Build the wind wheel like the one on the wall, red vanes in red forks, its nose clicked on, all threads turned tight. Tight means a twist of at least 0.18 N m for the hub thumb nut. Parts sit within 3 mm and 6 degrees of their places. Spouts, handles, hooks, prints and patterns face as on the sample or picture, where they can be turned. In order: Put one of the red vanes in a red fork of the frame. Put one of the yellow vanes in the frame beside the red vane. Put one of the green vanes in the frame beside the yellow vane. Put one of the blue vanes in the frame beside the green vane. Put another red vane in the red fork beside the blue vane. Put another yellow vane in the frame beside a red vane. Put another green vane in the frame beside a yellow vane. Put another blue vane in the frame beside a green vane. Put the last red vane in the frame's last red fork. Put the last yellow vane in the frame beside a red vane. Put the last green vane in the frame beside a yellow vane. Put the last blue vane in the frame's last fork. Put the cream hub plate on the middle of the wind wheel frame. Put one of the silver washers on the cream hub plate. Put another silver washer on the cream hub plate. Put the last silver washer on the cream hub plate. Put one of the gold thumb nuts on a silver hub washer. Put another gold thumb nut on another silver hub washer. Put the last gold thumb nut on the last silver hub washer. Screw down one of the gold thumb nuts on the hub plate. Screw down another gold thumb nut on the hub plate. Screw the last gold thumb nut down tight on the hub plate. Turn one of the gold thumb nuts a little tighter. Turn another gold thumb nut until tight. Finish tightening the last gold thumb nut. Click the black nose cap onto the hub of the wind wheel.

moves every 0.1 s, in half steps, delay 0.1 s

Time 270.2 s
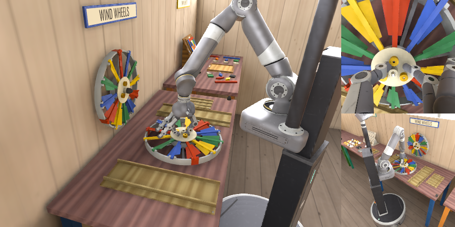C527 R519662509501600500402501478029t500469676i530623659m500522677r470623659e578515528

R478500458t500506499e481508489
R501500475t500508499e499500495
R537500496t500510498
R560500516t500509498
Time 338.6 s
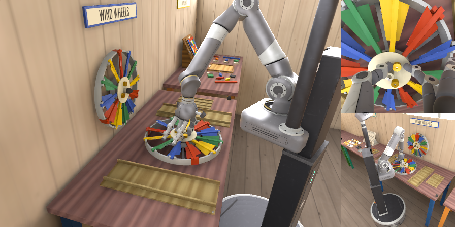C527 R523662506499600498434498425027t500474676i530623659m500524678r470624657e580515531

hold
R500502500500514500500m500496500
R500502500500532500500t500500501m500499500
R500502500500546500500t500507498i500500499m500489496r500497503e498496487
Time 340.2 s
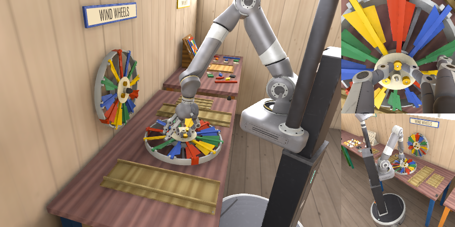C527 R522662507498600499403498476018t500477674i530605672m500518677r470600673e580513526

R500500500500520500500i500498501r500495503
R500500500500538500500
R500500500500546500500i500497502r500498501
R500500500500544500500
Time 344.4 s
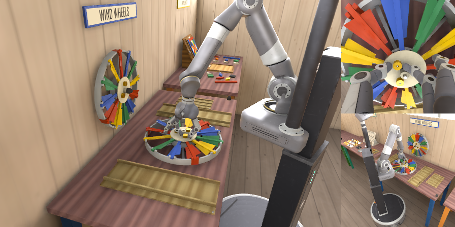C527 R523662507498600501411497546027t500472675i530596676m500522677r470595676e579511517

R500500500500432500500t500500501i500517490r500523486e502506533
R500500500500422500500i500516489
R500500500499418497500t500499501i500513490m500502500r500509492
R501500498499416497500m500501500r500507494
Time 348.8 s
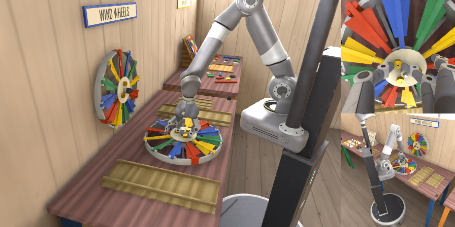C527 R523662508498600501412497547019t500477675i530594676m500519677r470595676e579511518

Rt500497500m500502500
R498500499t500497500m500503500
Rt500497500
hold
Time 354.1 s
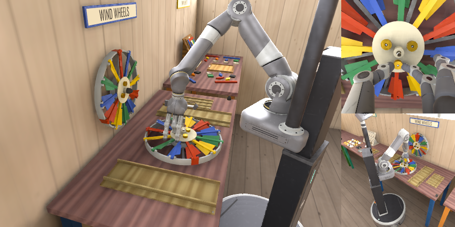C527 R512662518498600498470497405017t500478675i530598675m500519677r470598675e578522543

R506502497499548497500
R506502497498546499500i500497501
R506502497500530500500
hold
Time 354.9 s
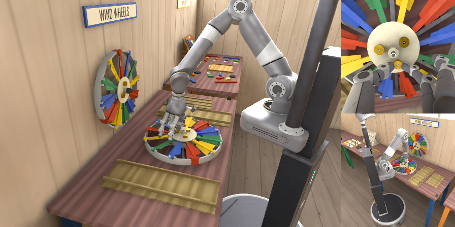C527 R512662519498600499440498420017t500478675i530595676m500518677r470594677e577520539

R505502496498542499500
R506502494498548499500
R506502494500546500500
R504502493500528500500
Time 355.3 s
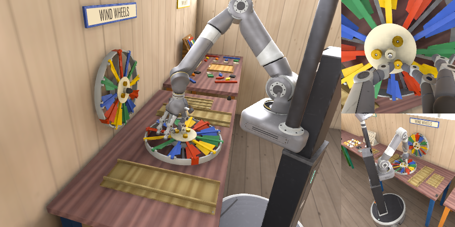C527 R512662519498600499420497440017t500478675i530595676m500519677r470594677e577519536

hold
R504502493498504499500
hold
hold
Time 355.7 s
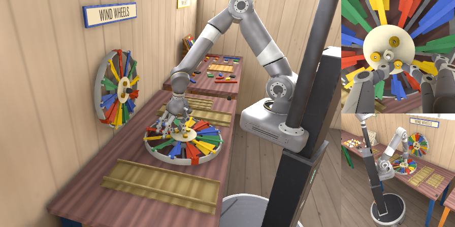C527 R512662519498600499415497447017t500478675i530595676m500519677r470594677e577519535

Rt500514495m500478491
Rt500501500m500499500
Rt500499500m500501500
Rt500497500m500502500
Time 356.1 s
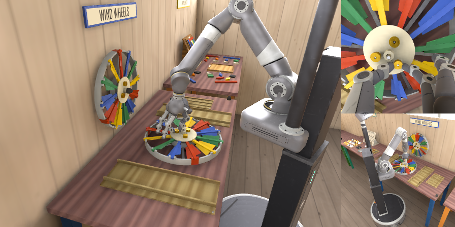C527 R512662519498600499415497447020t500477675i530595676m500520678r470594677e577518535

Rt500497500m500502500
Rt500497500m500502500
Rt500497500m500502499
Rt500497500
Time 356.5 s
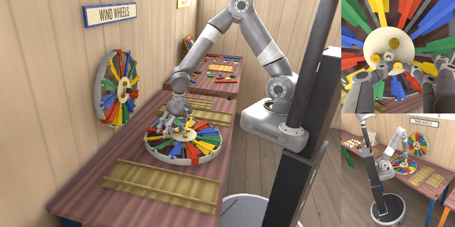C527 R512662518498600499415498447026t500474674i530595676m500524677r470594677e577518535

Rt500497500m500501500
Rt500497500
hold
R500500500
R500498500500486500500t500498501
R499498502500462500500e505508519
R499500502500440500500t500500501i500512494m500502500r500513494
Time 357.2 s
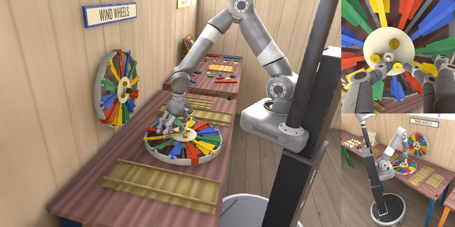C527 R512662518498600499417498444029t500472674i530595676m500524678r470594677e577519535

R500500500500426500500i500517491r500519489
R500500500500420500500i500517490
R500500500500418500500i500515489r500513491
R502500501500416500500i500510492r500510493
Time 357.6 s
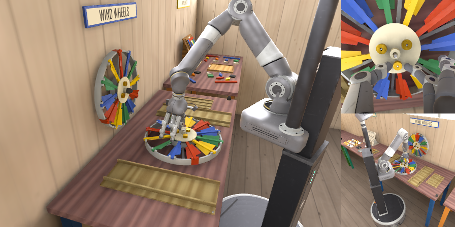C527 R512662518499600498458498409031t500472675i530610668m500526678r470610668e578522541

R500500500500416500500i500508494r500508494
R500500500500422500500t500504501i500507494m500496501r500507494
R500502500500434500500i500505496
R500502500500454500500t500504500m500496500
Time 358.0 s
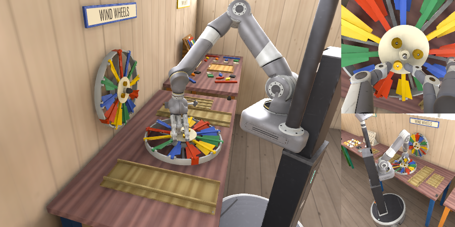C527 R512662518501600498520498402030t500472675i530622659m500526678r470621660e579525547

R500504500500480500500t500505500m500494500
R498504499500506500500t500500501m500494500r500501499e499506509
R498504499498524499500t500501500m500498499e499502502
R500504500498538499500t500511496i500496503m500483493r500497503
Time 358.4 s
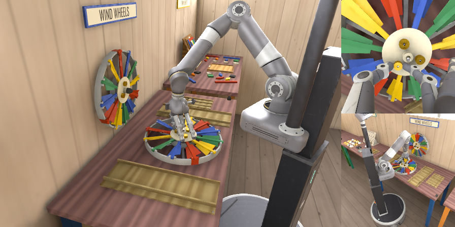C527 R512662518501600498538498408022t500476676i530625657m500521679r470624657e579526549

R501504498500550500500t500522491i500493506m500467483r500493506
R501504498500556500500t500529486i500493506m500457475
R500502500498556499500i500492506m500458476r500492506
R503502499498552499500i500492506r500492506
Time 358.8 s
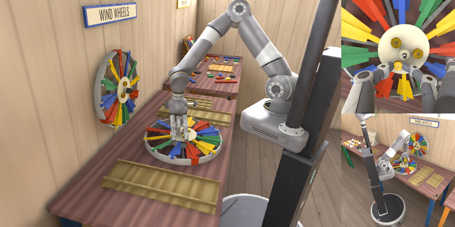C527 R512662518500600498506498400018t500477675i530619662m500519677r470619662e578524545

R505502499498546499500i500492505r500492506
R505502499500534500500i500492505r500492505
Ri500492505r500492505
Ri500492505r500492505
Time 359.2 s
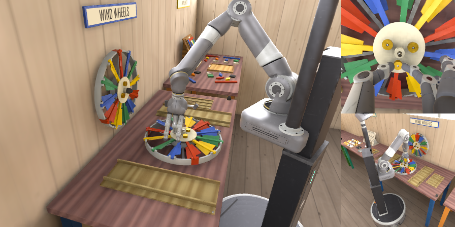C527 R512662518499600498474498403018t500478675i530609668m500519677r470610669e578522542

Ri500492505r500492505
Ri500491504
hold
Ri500495502r500499500
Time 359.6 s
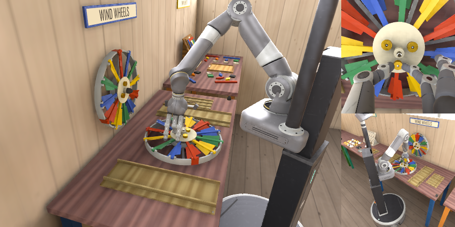C527 R512662518499600498473498404018t500478675i530600674m500519677r470601674e578522542

hold
hold
R503502499498502499500r500497501
hold
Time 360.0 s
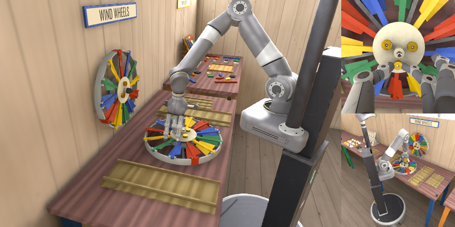C527 R512662518499600498473498404018t500478675i530595676m500519677r470599674e578522542

hold
Rr500497501
hold
hold
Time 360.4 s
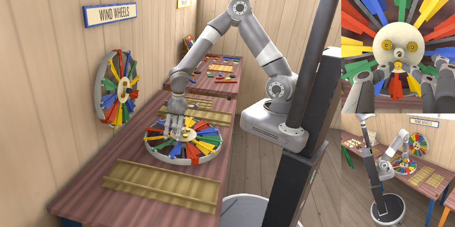C527 R512662518499600498473498404018t500478675i530595676m500519677r470596676e578522542

R504502498500522500500
R504502498500542500500e498496492
R504502498500550500500
R503502499498548499500
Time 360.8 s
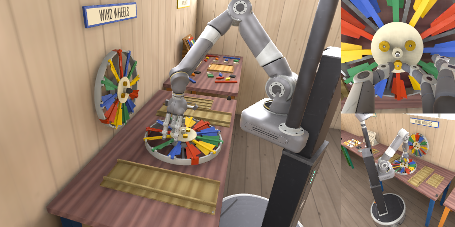C527 R512662518499600498459498409018t500478675i530595676m500519677r470594676e578522541

R501502498498530499500
R501502498500512500500
hold
hold
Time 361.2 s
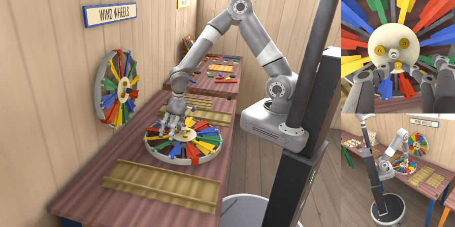C527 R512662518499600498441498420018t500478675i530595676m500519677r470594676e578521540

hold
hold
R501502498500522500500
R501502498500542500500
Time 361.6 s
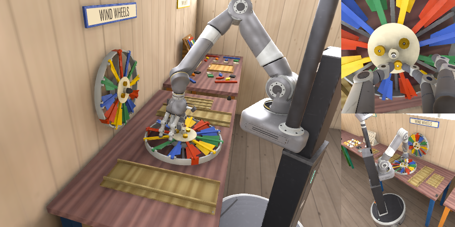C527 R512662518499600498438498421018t500478675i530595676m500519677r470594676e578520539

R501502498500550500500
R501502498499546502500
R501502498499530502500
hold
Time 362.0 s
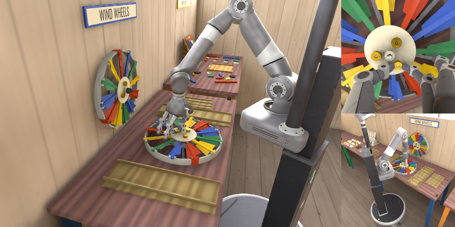C527 R512662518498600499418498443018t500478675i530595676m500519677r470594676e577519536

hold
Rt500521491m500467484
Rt500507498m500488496
Rt500499500m500501500
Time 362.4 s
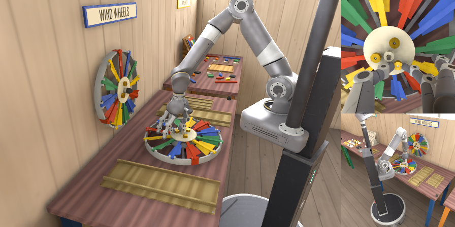C527 R512662518498600499415497447018t500478675i530595676m500519677r470594676e577519535

Rt500498500m500502500
Rt500497500m500503500
Rt500496500m500503500
hold
Rt500497500
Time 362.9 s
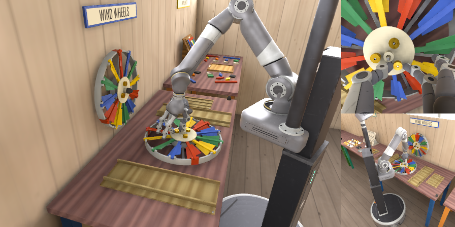C527 R512662518498600499415497447025t500475675i530595676m500523678r470594676e577519535

Rt500497500
R500500500
R500498500500496500500
R500498500500474500500
R499500502500452500500t500500501i500511494m500502500r500511494
R499500502501434498500t500500501i500520489r500520489
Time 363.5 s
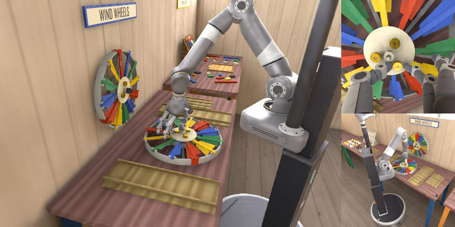C527 R512662518498600499420498440029t500472674i530595676m500524678r470594676e577519536

R500500500501420498500t500500501i500520488m500502500r500520489
R501500498500416500500t500499501i500514491r500514491
R502500501500418500500i500511492m500501500r500511491
R502500501500418500500i500508494
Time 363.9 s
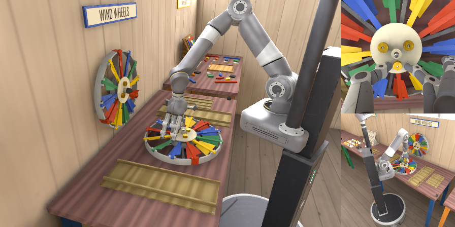C527 R512662518499600498466498406031t500472675i530615664m500526678r470615665e578522542

R500500500498418499500t500504500i500506495m500496500r500507494
R500502500498428499500t500505500e501520531
R500504500500442500500m500496500
R500504500500466500500t500504500m500496500
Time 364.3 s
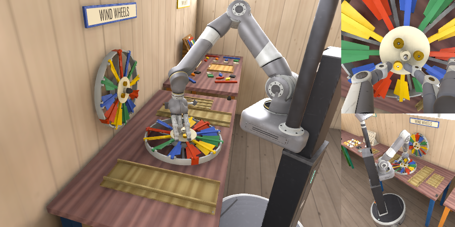C527 R513662518501600498526498403027t500474676i530624658m500524678r470624657e579525548

R499504497498492499500t500504500m500496500
R499504497498516499500t500499500m500499500
R499504497500532500500t500510497i500497503m500484494r500497503
R501504498500544500500t500521491i500493506m500468484r500494505
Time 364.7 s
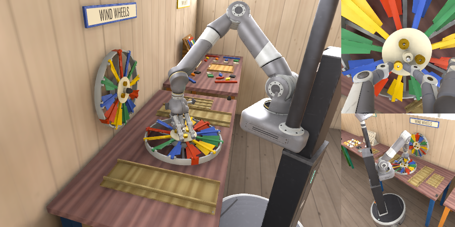C527 R512662518501600498536498407023t500476676i530624657m500522678r470624657e579526549

R500502500500552500500t500529486i500493506m500458476r500493506
R500502500498556499500t500528487i500492506m500460478r500492506
R501502498497554501500i500492506m500459477r500492506
R501502498500548500500i500492506r500492506
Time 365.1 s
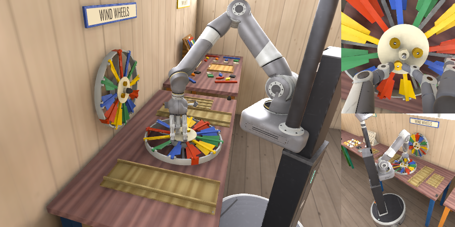C527 R512662518500600498500498400018t500478674i530617663m500519677r470617663e578524545

R504502498500540500500i500492505r500492505
R508502498498524499500i500492505m500460478r500492505
R508502498i500493504r500492505
Ri500493504r500492505
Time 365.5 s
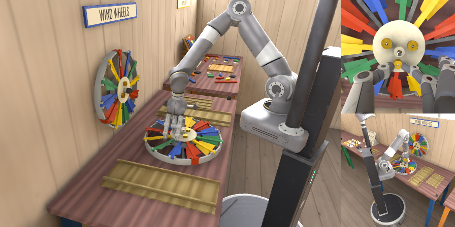C527 R511662518499600498473498404017t500478674i530607670m500518677r470607670e578523543

Ri500494503r500492504
hold
Ri500496502r500496502
Rt500521491m500469485r500498501
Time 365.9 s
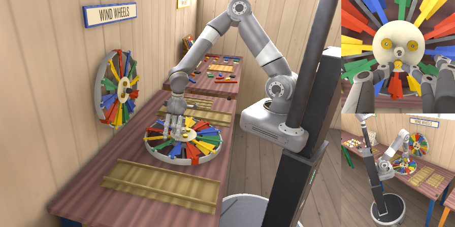C527 R511662518499600498473497404017t500478674i530599675m500518677r470597675e578523543

Rt500507497i500501500m500489496r500501500
Rt500499500i500502499m500501500r500502499
Rt500498500m500502500
Rt500497500m500502500
Rt500497500m500502500
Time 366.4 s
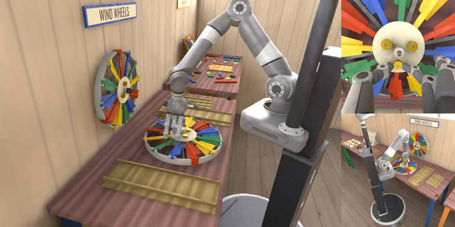C527 R512662518499600498473497404022t500476675i530600674m500521677r470598675e578523543

Rm500502500
Rt500498500
Rt500498500
R503500499
Rt500500502i500525483m500498501r500526482
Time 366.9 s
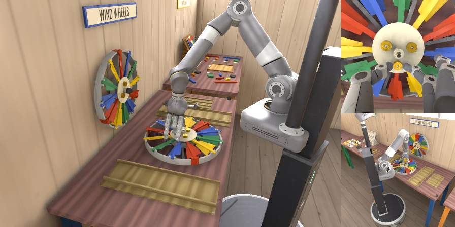C527 R512662518499600497472497404026t500474674i530600674m500523677r470599675e578523543

R500500500t500501502m500497501
Rm500496501
Rt500504501m500495500
R500504500500502500500t500505500m500499499
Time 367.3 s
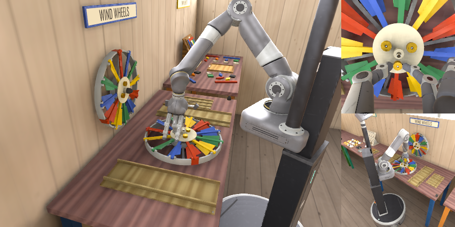C527 R512662518499600498472498404024t500474676i530624658m500521679r470624658e578522543

R500504500500516500500t500505500m500500499
R500504500500532500500t500510496i500498501m500482493r500498502
R500504500500544500500t500519492i500495504m500465484r500494505
R499504497500550500500t500527486i500493506m500454474r500493506
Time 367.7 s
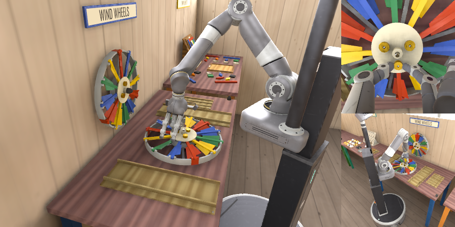C527 R512662518499600498456498410019t500477675i530623659m500520678r470623658e578521541

R500502500499552502500t500527487i500492506m500456475r500492506e499496490
R500502500497554501500i500492506r500492506
R504502498498548499500i500492506r500492506
R506502494500538500500i500492505r500492505
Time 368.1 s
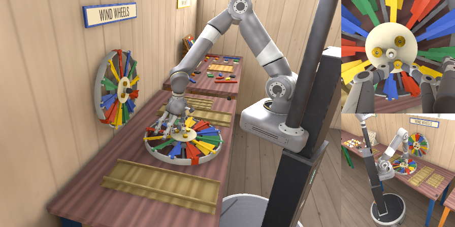C527 R511662519498600498426497433017t500478675i530614666m500518677r470614665e577520538

R506502494500524500500i500492505r500492505
Ri500492505r500492505
Ri500492505r500492505
Ri500492504r500492504
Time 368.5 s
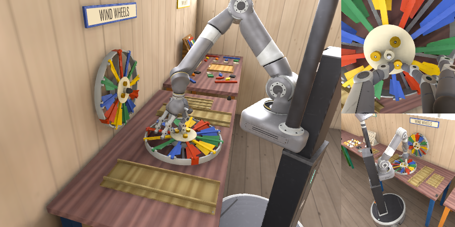C527 R512662519498600499417498444017t500478675i530604672m500518677r470604672e577519536

hold
Rr500495502
Ri500497501r500496502
hold
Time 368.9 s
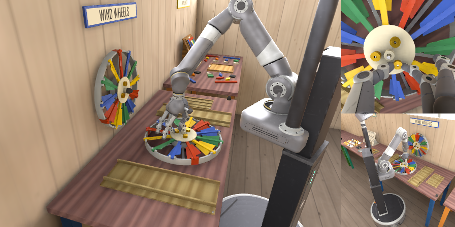C527 R512662519498600499417498444017t500478675i530597675m500518677r470597675e577519536

hold
hold
hold
hold
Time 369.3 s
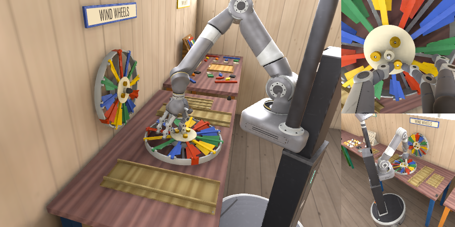C527 R512662519498600499417498444017t500478675i530595676m500518677r470594677e577519536

hold
hold
Rt500514494m500477490
R503500495t500501500m500499500
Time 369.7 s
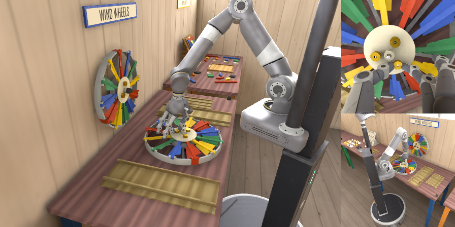C527 R512662519498600499417498444018t500478675i530595676m500518677r470594677e577519536

Rt500499500m500501500
R502500497t500498500m500502500
Rt500497500m500503500
R501500498t500495500i500508496m500506500r500509496
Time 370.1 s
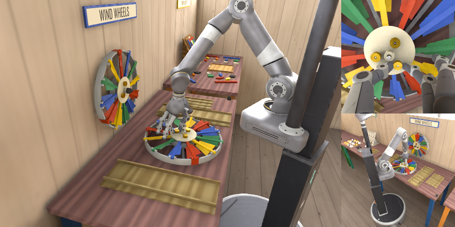C527 R512662518498600499417498444023t500475675i530595676m500521678r470594677e577519536

Rt500494500i500516491r500517491
Rt500494501i500517490r500521487
R500496500t500495501i500516490m500504500r500519487
R500486500t500496501i500512492r500514490
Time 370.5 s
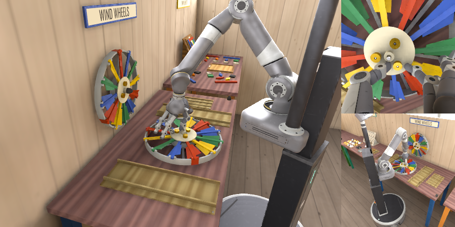C527 R512662518498600499417498444034t500469676i530611667m500527678r470612667e577519536

R501472503500502500500t500499500i500510492r500508493
R508458514500506500500t500501500i500507494r500504496
R519448527500512500500r500504496
R533456547498520499500i500503498r500503497
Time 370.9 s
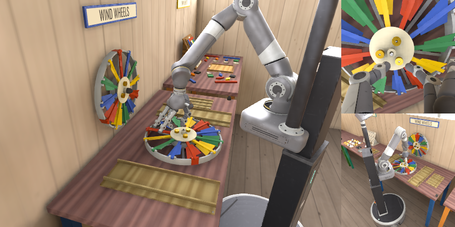C527 R513654520498600499415498447038t500468676i530623658m500529678r470620661e582516535

R547470566498528499500
R556486578498534499500r500503497
R560494585499536497500r500503497
R561500586499538497500r500503497
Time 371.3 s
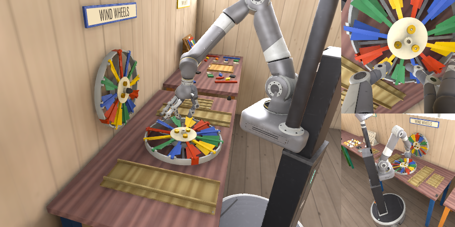C527 R525649535498600498405497468038t500468676i530625657m500529678r470619662e594509534

R560502588501538498500r500506494
R560500588501538498500r500507494
R561498586501536498500
R561500586499536497500r500504497
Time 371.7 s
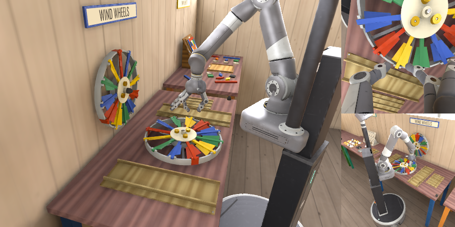C527 R538648555498600499400498497038t500468676i530625657m500529678r470620661e603507535

R561500586499538497500r500503497
R560500588501538498500e531504518
R560500588501536498500e529504521
R561500586500536500500
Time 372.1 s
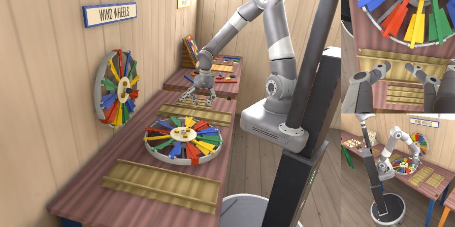C527 R552649574499600499403499526038t500468676i530625657m500529678r470624657e610507539

R561500586500538500500
R560500588501538498500
R560500588501536498500
R560500585501536498500
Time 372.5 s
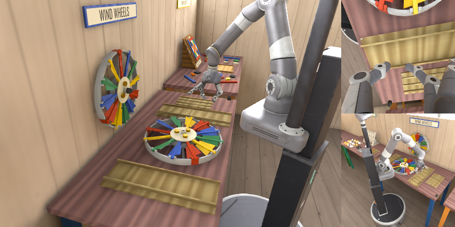C527 R566648593499600499415500552038t500468676i530625657m500529678r470625657e615509544

R561500586501538498500
R561500586501538498500
R560500588503536499500
R560500588503536499500
